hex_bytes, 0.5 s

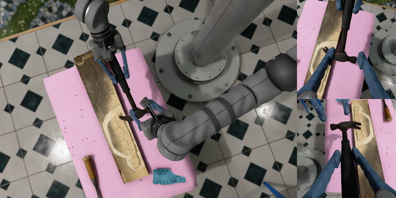R -101 789 169, 22 79 -57, -89 -7 -44, 29. L -19 790 51, -36 86 37, 87 16 47, 60. Camera 1453, 0 99 11, 100 0 0

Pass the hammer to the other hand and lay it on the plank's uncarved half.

5DDC0F6CB7A35E88FBFF25889BE3D1800800800837
